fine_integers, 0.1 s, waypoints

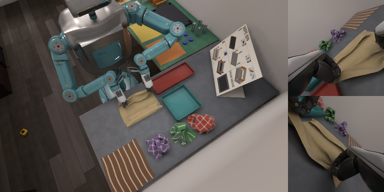R 434 -65 773, 3 0 -100, 99 -10 3, 3, tips 16 42 121, 21 58 123, 4 62 123. L 463 114 834, 1 0 -100, -100 1 -1, 0, tips 15 -45 121, 21 -53 124, 4 -55 123. Base. Camera 912 -132 1781, -40 19 -90, 51 86 -5
43439,-6494,77253,23137,20993,290,259,1645,4239,12067,2111,5789,12326,411,6207,12349,46311,11440,83429,-21993,22305,-171,0,1499,-4494,12127,2086,-5326,12391,407,-5458,12318,0,0,0

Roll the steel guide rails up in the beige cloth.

43542,-6616,77096,23112,21042,244,0,1680,4360,12034,2111,5589,12326,411,6007,12349,46349,11358,83326,-21946,22256,-253,0,1690,-5138,11851,2057,-4770,12150,413,-5364,12276,16,28,1
